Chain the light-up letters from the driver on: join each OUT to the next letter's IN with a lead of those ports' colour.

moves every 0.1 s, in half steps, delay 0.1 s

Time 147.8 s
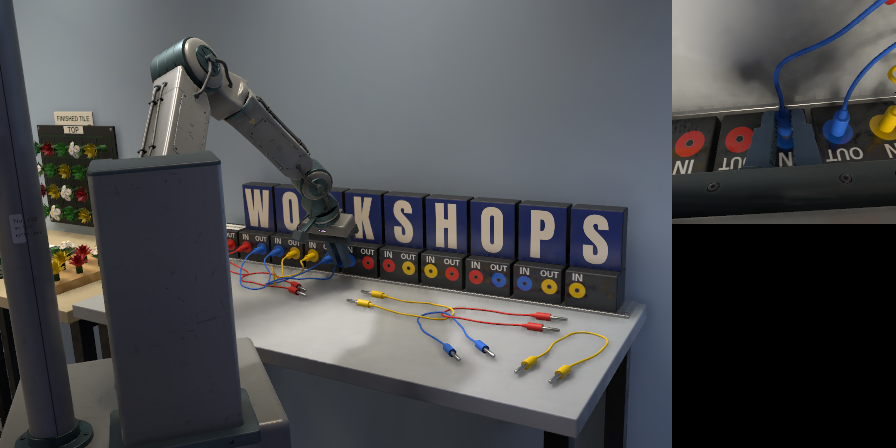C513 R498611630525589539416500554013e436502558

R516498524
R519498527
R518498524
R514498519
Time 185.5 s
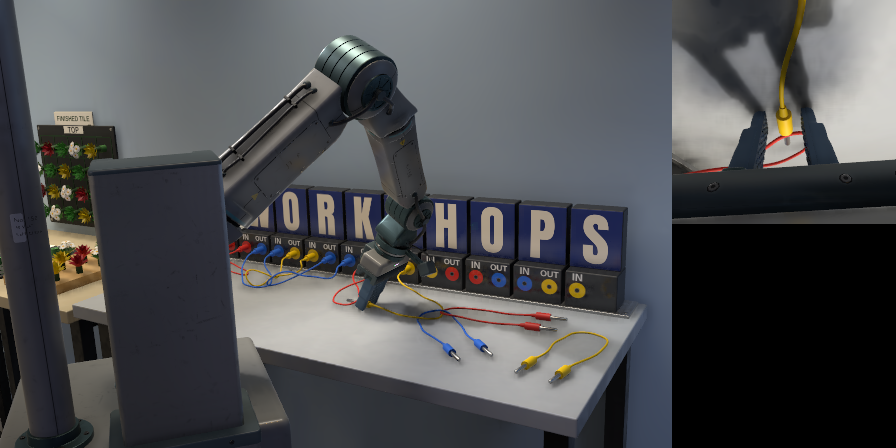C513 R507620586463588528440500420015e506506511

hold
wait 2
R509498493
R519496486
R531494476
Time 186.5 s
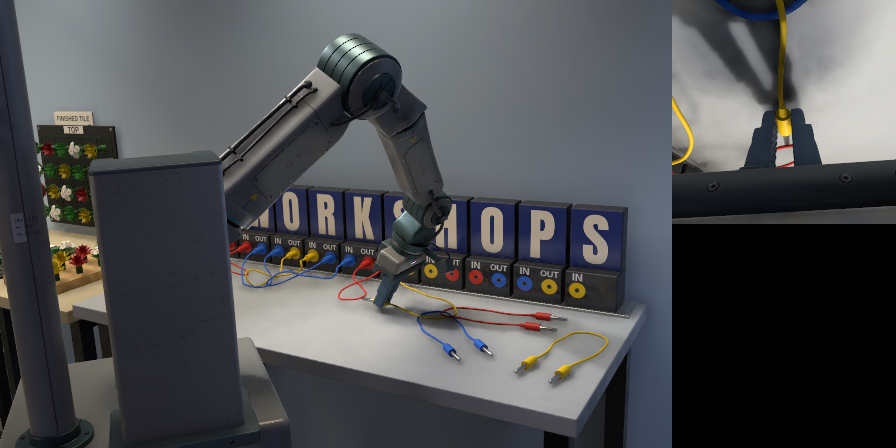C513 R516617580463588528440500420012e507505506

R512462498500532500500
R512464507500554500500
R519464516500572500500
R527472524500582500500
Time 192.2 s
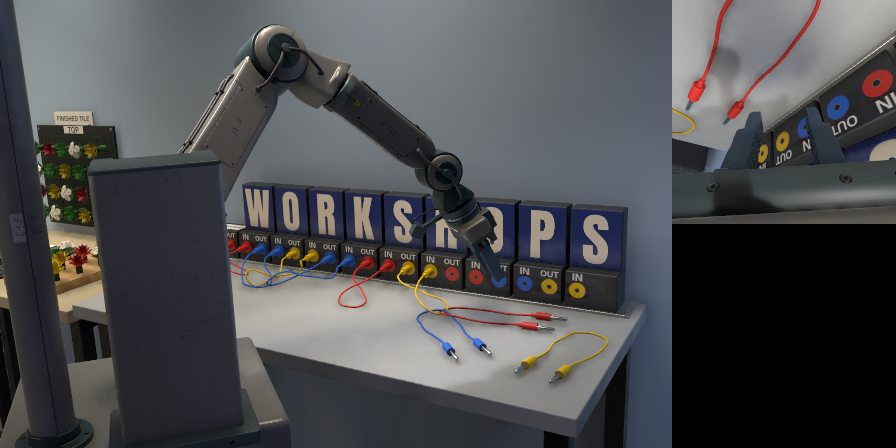C513 R571603569546588507485499599038e473499544

R548510444498540499500e516546536
R535508460498526499500e515532521
R521504474500514500500
hold
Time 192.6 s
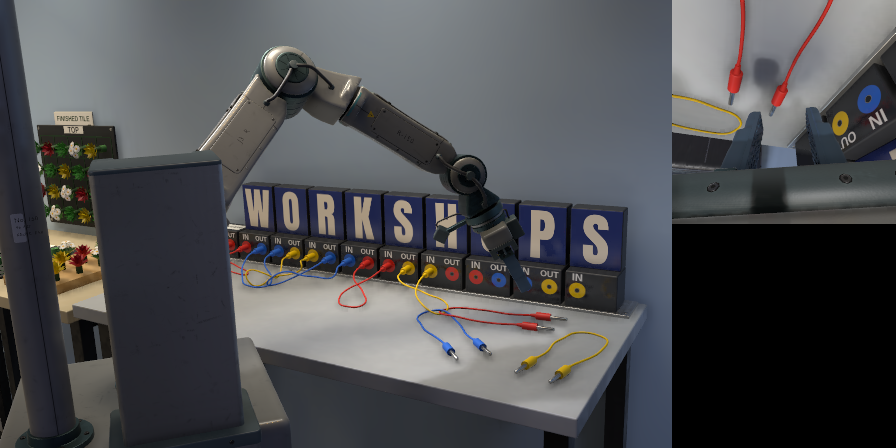C513 R580604559547588495510500599038e476508551

hold
hold
hold
R509510499498510499500
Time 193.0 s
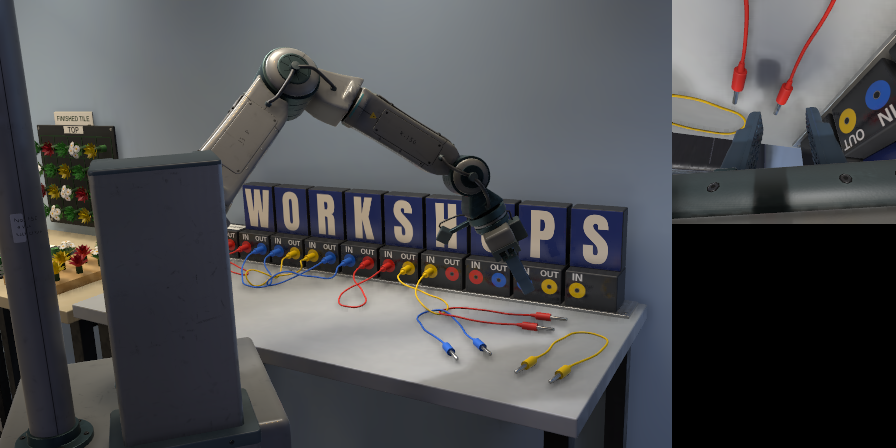C513 R581605558547588495511500599038e477508551

R518522498498524499500
R528540500499538502500
R530550499499546502500
R524552499500542500500
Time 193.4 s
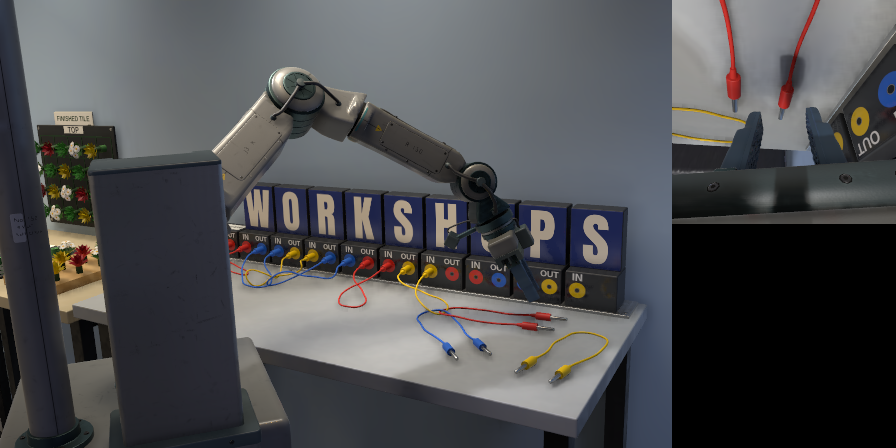C513 R585610558544589486530500596038e479516557

R515548500498532499500
R507534498500518500500
R503524497500506500462
R500512500
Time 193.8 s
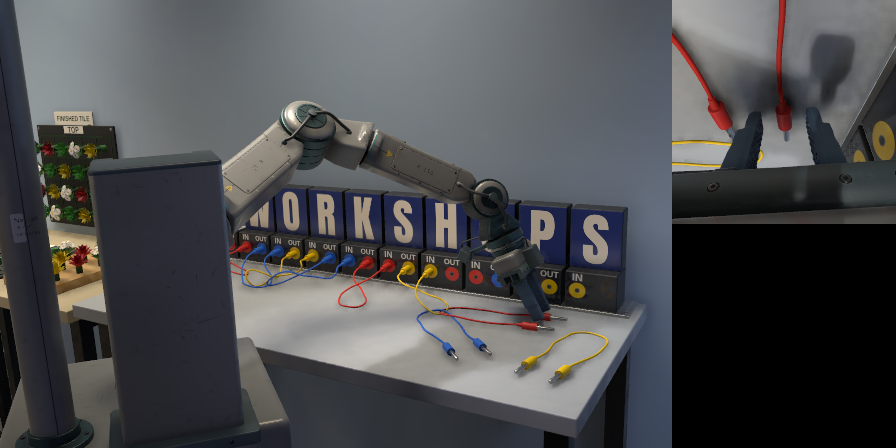C513 R588619558541588477548501588038e483531563

hold
hold
R500502500
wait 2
R494480500500494500500
R487458501500486500500
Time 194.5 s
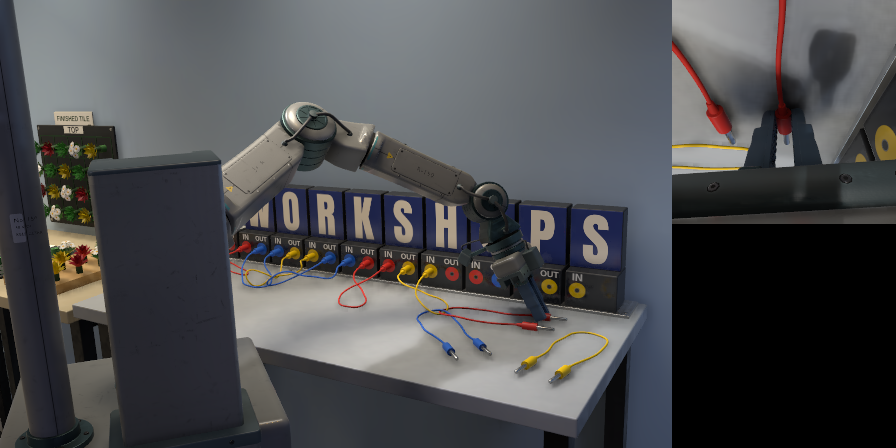C513 R588619558541588477547500588013e483532563

R470436512500464500500
R450434523500442500500
R430446535500430500500
R417466540500426500500
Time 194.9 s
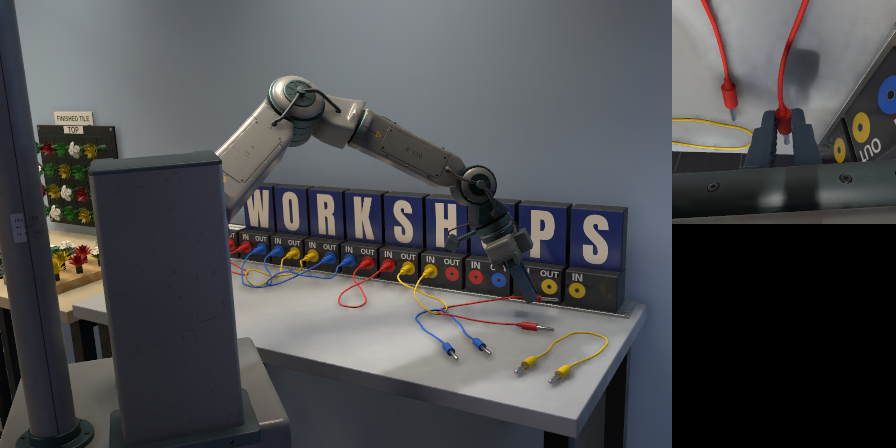C513 R582609560545588487526501597013e477517558

R411484546500424500500
R408494547500422500500
R407502549500424500500
R410506553500424500500
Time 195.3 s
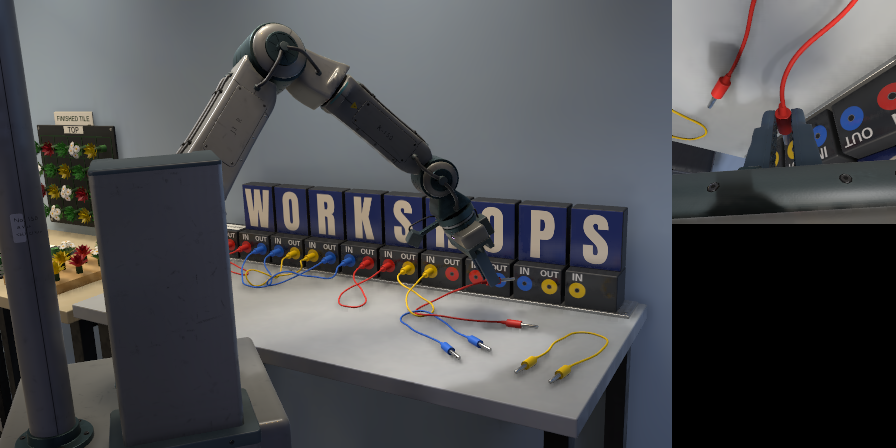C513 R565605568546588511474501597013e472497542

R419512558501426498500
R431516561503430499500
R452522561502442501500
R476524555499456502500
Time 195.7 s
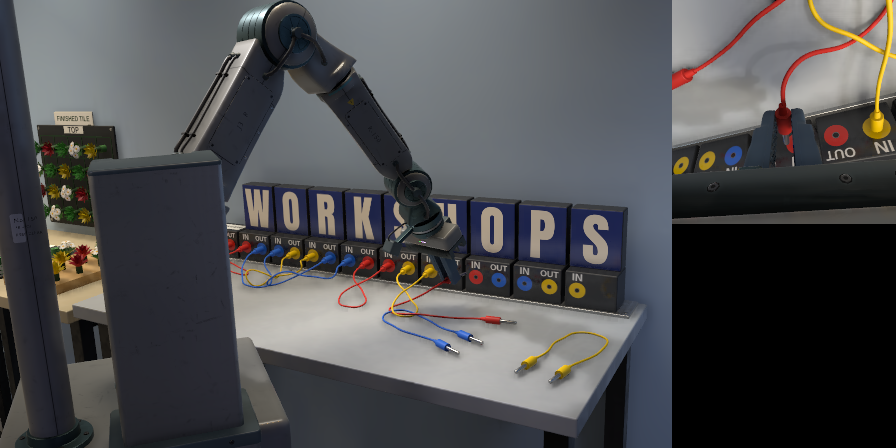C513 R548607580535588532430501572013e479490525

R495522545499474502500
R505516532500486500500
R505510515
hold
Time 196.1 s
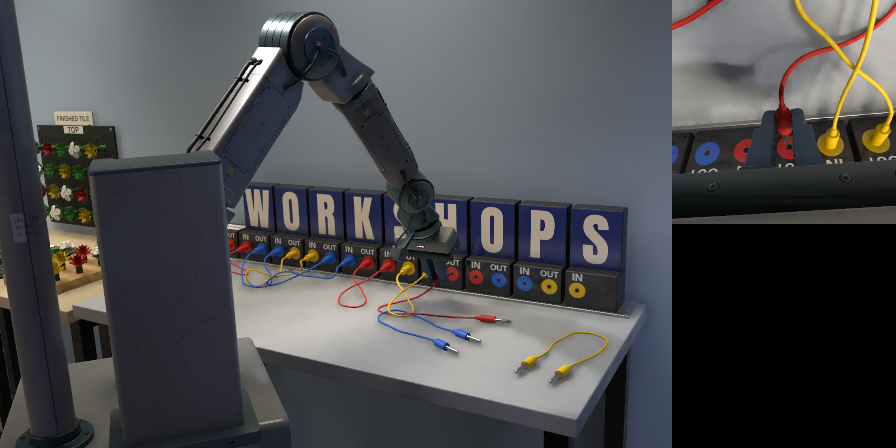C513 R545611589526588539416501555013e486494524

hold
hold
hold
R506500507
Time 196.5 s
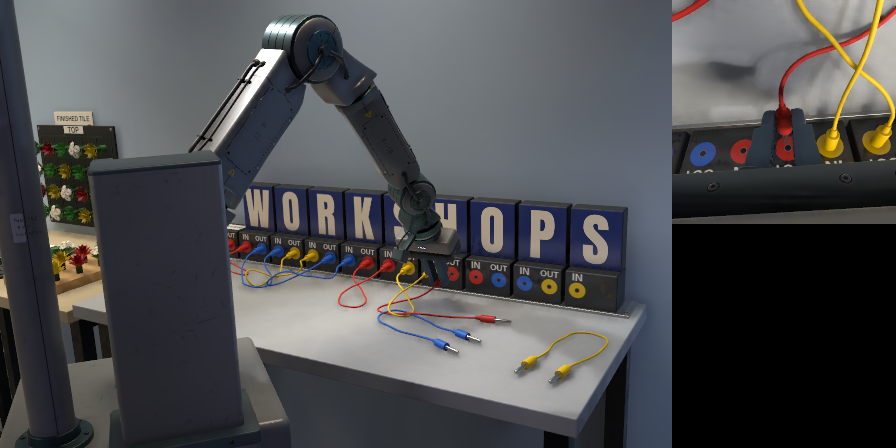C513 R546612589526588539416501554013e487495525

R510500513
R512500518502500501500
R513500520
R513500520
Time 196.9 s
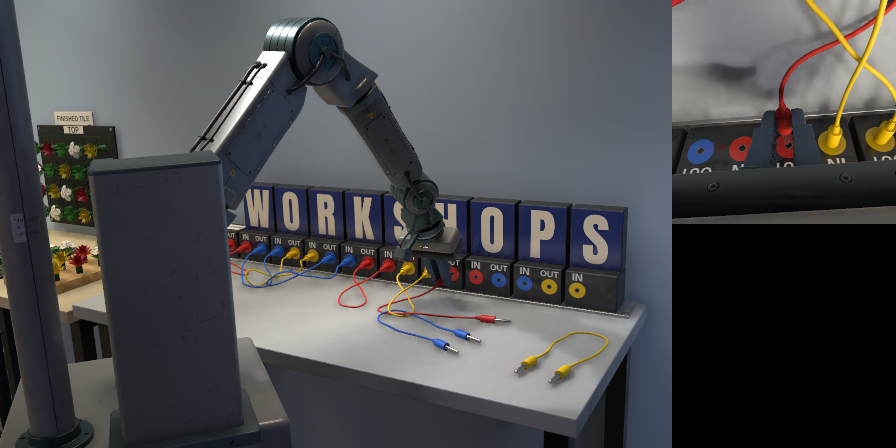C513 R547612592526588539416501554013e487496526

R515500523
R515498521
R514498519
R514498519
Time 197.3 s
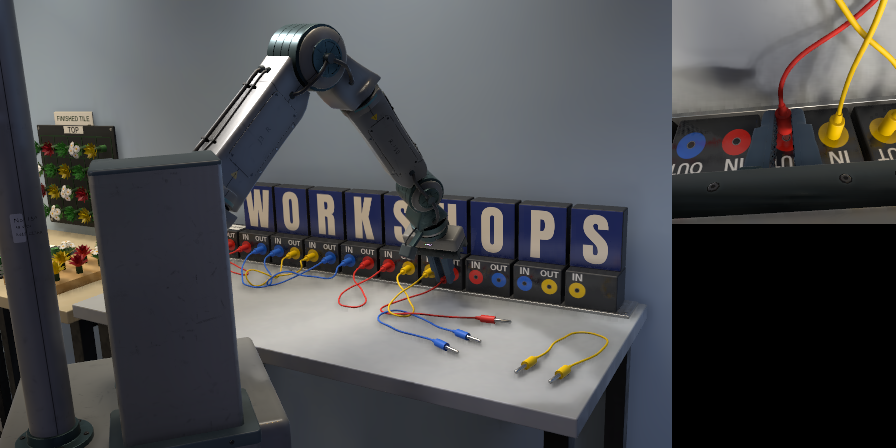C513 R550612595525588539416500554013e488498529

R514498519
R515498521
R518498524
R520498525
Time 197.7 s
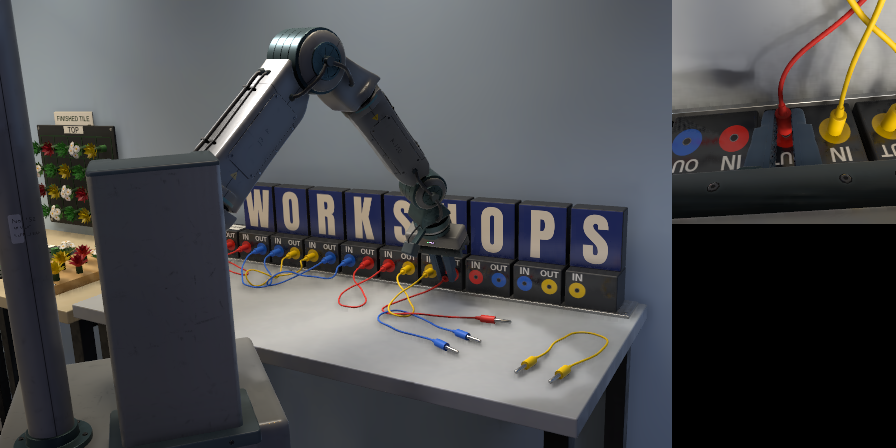C513 R551612597524589538416500554013e488500531

R520498525
R517498522
hold
hold
